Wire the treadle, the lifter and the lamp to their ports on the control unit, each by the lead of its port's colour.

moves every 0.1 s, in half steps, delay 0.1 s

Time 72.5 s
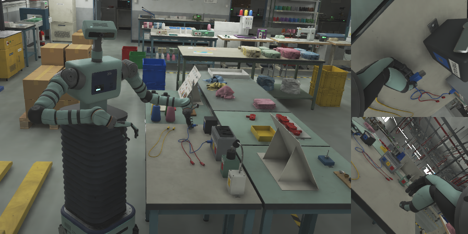C520 R456677655542591504589458517025t512521604i518559605m504558605e344649644 L541716806521500402500400500008t512470604i518450605m504449605e457682849

hold
L513494502500502504500
L526492502502502510500
L532492503504504513500
L535490502505504516500
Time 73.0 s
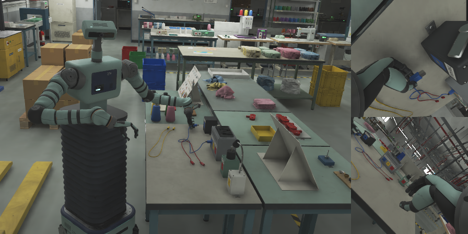C520 R456677655542591504589458517025t512521604i518559605m504558605e344649644 L544716807520501402504400499008t512470604i518450605m504449605e462680849

L530490502504504513500
L523490503504502509500t502490497i499508498m500502499
L511492501t502492498i499507498
L502494501502500501500
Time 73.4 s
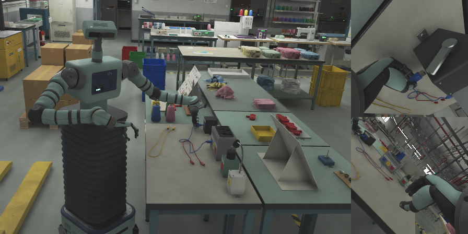C520 R456677655542591504589458517025t512521604i518559605m504558605e344649644 L551714807516506402514401496008t512470604i518449605m504449605e473674846

hold
hold
hold
L497498501501496498500
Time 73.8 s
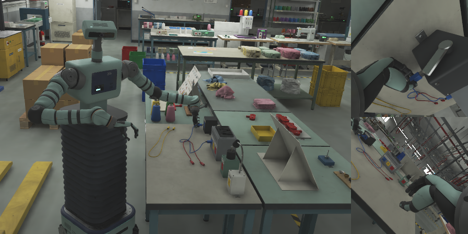C520 R456677655542591504589458517025t512521604i518559605m504558605e344649644 L552714807516507402514401495008t512470604i517449606m504450604e474674846

L496496500503494495500
L497496501502496496500
L501496503
L504496500
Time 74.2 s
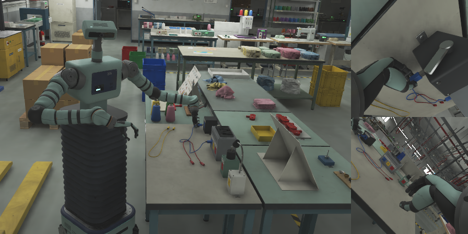C520 R456677655542591504589458517025t512521604i518559605m504558605e344649644 L552714807519508402513401495008t512470604i517449606m504450604e472675847

L504496500
L504496502
L502496501
L502496501
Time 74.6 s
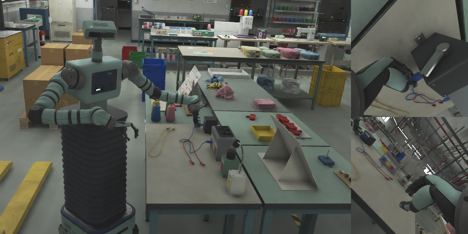C520 R456677655542591504589458517025t512521604i518559605m504558605e344649644 L553714807519508402513401495008t512470604i517449605m504450604e473674846

L502496501
hold
Lt502490497i500508497m500502499
Lt502489496i500509497m500503499
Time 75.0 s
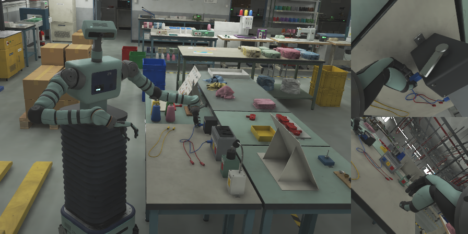C520 R456677655542591504589458517025t512521604i518559605m504558605e344649644 L553714808519508402513401495008t512470604i517449605m504450604e474674846

Lt502488496i500510497
L500496500
hold
Lt503483494i499513495m500505498
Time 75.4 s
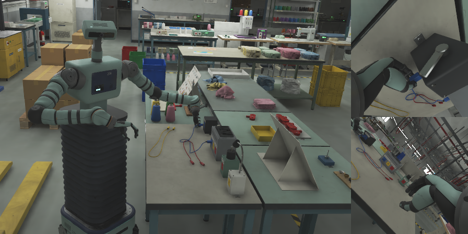C520 R456677655542591504589458517025t512521604i518559605m504558605e344649644 L553714808519508402513401495007t511470604i518450606m504450605e474674846

L503496499t506468482i498524488m500511495
L504496500t509456466i498534478m501517491
L504496500t510455464i498535477m501518491
L506496501
L508496502500498504500t511456464m503518490
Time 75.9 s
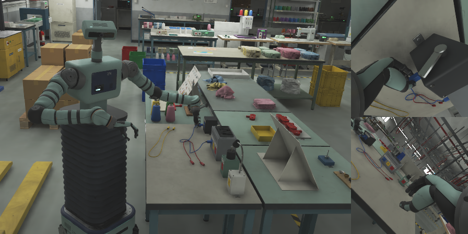C520 R456677655542591504589458517025t512521604i518559605m504558605e344649644 L554714807519508402513401495005t510467603i518450606m502450605e474674846

L511494501499498506500i498536476m501519489
L513492500499498506500
L513492502499500506500
L515490501499500506500
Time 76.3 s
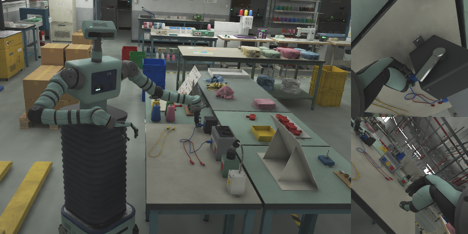C520 R455677655542591504589458517025t512521604i518559605m504558605e344649644 L555714808520509402517402495004t508466602i518450606m503449605e477672844

L517490502499498506500
L519490503499498506500
L521490502498498504500
L520490501499498502500
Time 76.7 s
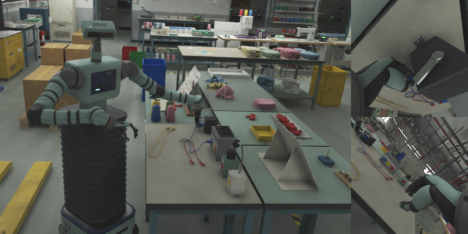C520 R455677655542590504589457517025t512521604i518559605m504558605e344649644 L556714808519510402524403495004t507465602i518449606m504448606e481670842

L515492501
L514492503
hold
hold
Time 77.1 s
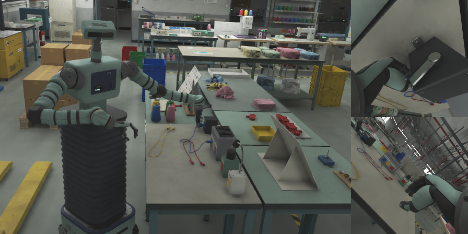C520 R455677655542590504589457517025t512521604i518559605m504558605e344649644 L557714808519511402526404494004t507465602i518449606m503448606e483668841

L504496502498498490500
L496498500499500484500
L495498502500500487500i497537475m501522488
L496498500499500493500
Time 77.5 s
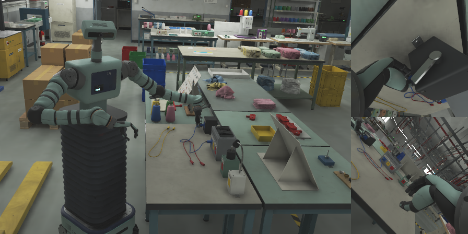C520 R456677655542591504589458517025t512521604i518559605m504558605e344649644 L556714808519510402521402495004t509466603i518449606m504449606e480670843

hold
L497498501499500497500t512456463i497537475
hold
hold
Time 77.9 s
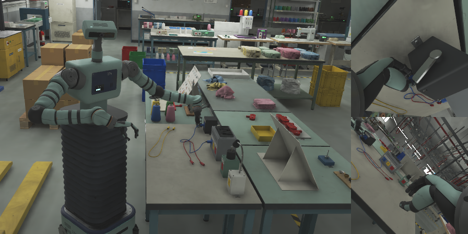C520 R456677655542591504589458517025t512521604i518559605m504558605e344649644 L556714808520509402518402495004t509466603i518450606m503450606e478671844

Lt511459469i497534479m501518490
Lt507475487i498519491m501508495
Lt503503500i499500499m500497499
Lt502513501i499492499m499492499
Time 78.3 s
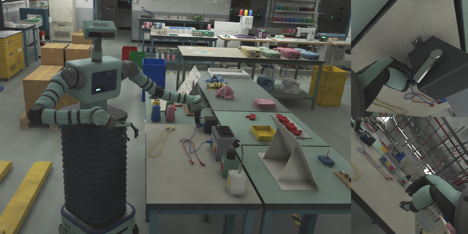C520 R456677655542591504589458517025t512521604i518559605m504558605e344649644 L556714808520509402518402495005t511467603i523450606m504449606e478672844

Lt502514501i494491499m499492499
Lt502514501i497492500m499493500
Lt501505500i498497500m500498500
hold
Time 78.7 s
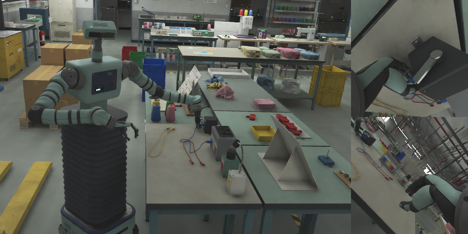C520 R456677655542591504589458517025t512521604i518559605m504558605e344649644 L556714808520509402518402495027t513481604i518441605m503441605e478672844

L493492510t499498500i500501500
L486488527
L472472542
L451450547501502498500
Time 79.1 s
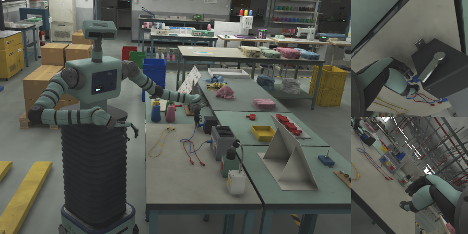C520 R456677655542591504589458517025t512521604i518559605m504558605e344649644 L554713812520509402517402495026t513480604i517442605m503442605e476671846

L444440534511506492500e441492562
L451448513524514483500
L466464496532518476500
L484478487537520472500
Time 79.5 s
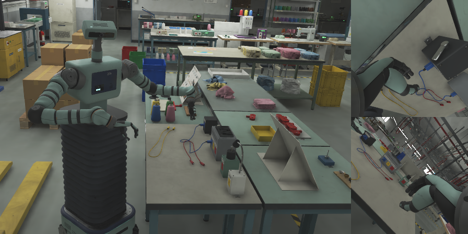C520 R455677655542591504589458517025t512521604i518559605m504558605e344649644 L544702817515520403508402481025t512480604i518442605m503442605e465669859

L494488481539522473500
L494492481539520473500e500496504
L491492482539520473500e499498502
L489490481539520473500e501496503
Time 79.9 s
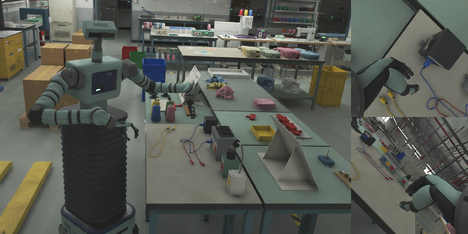C520 R456677655542591504589458517025t512521604i518559605m504558605e344649644 L542701814507546412483413453025t512480604i518442605m503442605e463667862

L490490479540520471500e504494502
L492492480539520473500e504496500
L492492480539520473500e507496499
L490494479540520473500e508498497
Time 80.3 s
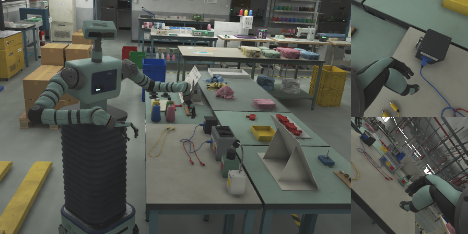C520 R456677655542591504589458517025t512521604i518559605m504558605e344649644 L540701810507570429458438434025t512480604i518442605m503442605e463666863

L490494479539520473500
L490492479539520473500
L489494478539520473500
L490494479539520473500
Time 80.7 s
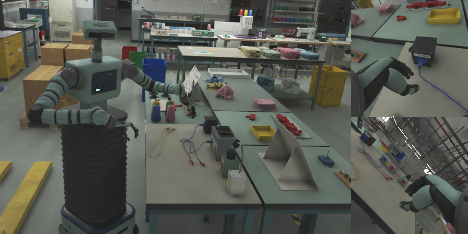C520 R456677655542591504589458517025t512521604i518559605m504558605e344649644 L539700806515587452437471428025t512480604i518442605m503442605e464665862

L490494479539520473500
L490496479539520473500
L490496479539520473500
L489496481535518475500
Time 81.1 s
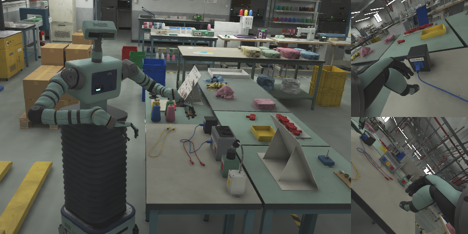C520 R456677655542591504589458517025t512521604i518559605m504558605e344649644 L537700802528593477424507436025t512480604i518442605m503442605e467666860

L489498486529514479500
L494498490522510484500e510498494
L496498495513506491500
hold
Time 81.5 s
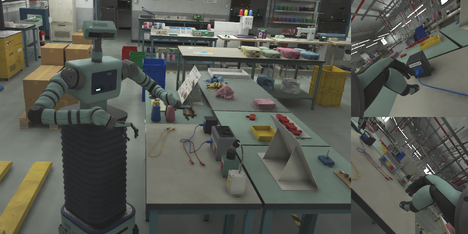C520 R456677655542591504589458517025t512521604i518559605m504558605e344649644 L536700799540591493421531447025t512480604i518442605m503442605e469667858

hold
hold
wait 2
B503497500
B509491500
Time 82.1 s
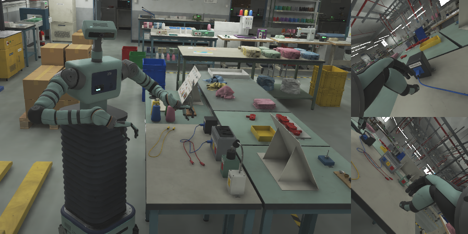C520 R456677655542591504589458517025t512521604i518559605m504558605e344649644 L536700799540591493421531448025t512480604i518442605m503442605e469667858

B516484500
L498496490 B522478500
B527473499
B532468499
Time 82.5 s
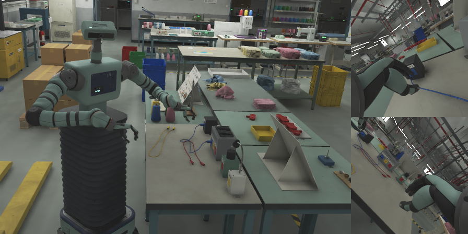C520 R456677644542591504589458517025t512521604i518559605m504558605e345649635 L537700788540591493421531448025t512480604i518442605m503442605e470667849

B537463500
B541460500
B544457500
B546454500
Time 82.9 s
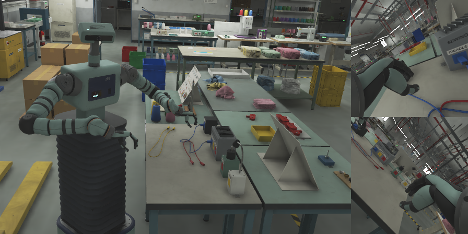C520 R459677620542591504589458517025t512521604i518559605m504558605e347649613 L540700764540591493421531448025t512480604i518442605m503442605e472667826

B547452499
B548452499
B548453500
B547454500
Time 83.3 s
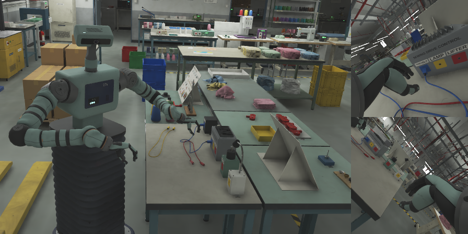C520 R461677589542591504589458517025t512521604i518559605m504558605e349649583 L542700733540591493421531448025t512480604i518442605m503442605e475667796

B545456499
B542459499
B538462500
B533466500
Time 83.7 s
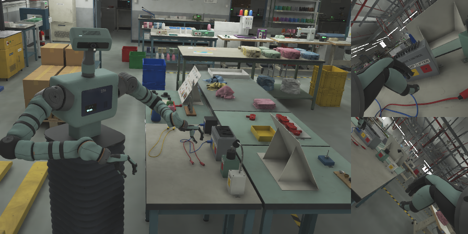C520 R464678562542591504589458516025t512521604i518559605m504558605e352649555 L545700705540591494420531448025t512480604i518442605m503442605e478667768

B529471500
B524477500
B518482500
B511488500
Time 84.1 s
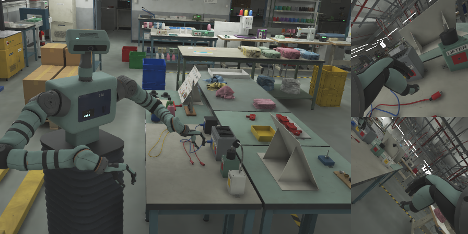C520 R465678545542590504589458516025t512521604i518559605m504558605e353649536 L546700688540591494421532448025t512480604i518442605m503442605e479667750

hold
hold
hold
hold
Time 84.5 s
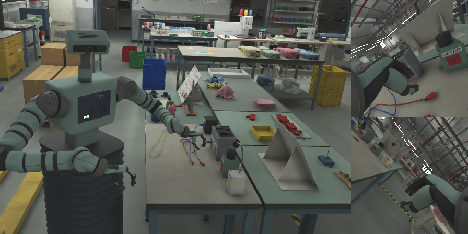C520 R465677543542590504589458517025t512521604i518559605m504558605e353649532 L546700686540591493421531448025t512480604i518442605m503442605e479666746

hold
hold
hold
hold
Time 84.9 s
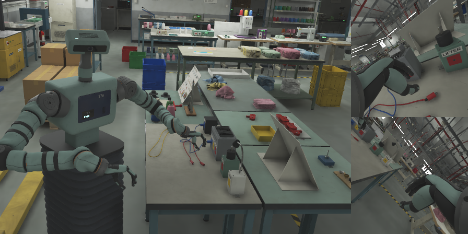C520 R466678542542591504589458516025t512521604i518559605m504558605e354649532 L547700686540591493420531448025t512480604i518442605m503442605e480667745

hold
hold
L502508501501500507500
L504520500502502514500
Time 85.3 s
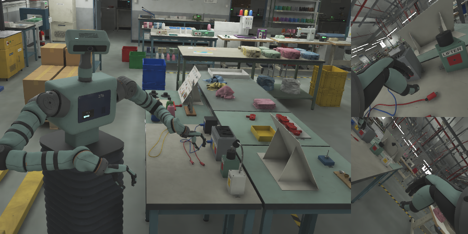C520 R465677543542591504589458517025t512521604i518559605m504558605e354649532 L547700686540592493420531448025t512480604i518442605m503442605e480667746

L509532500500502522500
L511542501501502530500
L513550502502502532500e523496482
L513556502501502534500e523498481
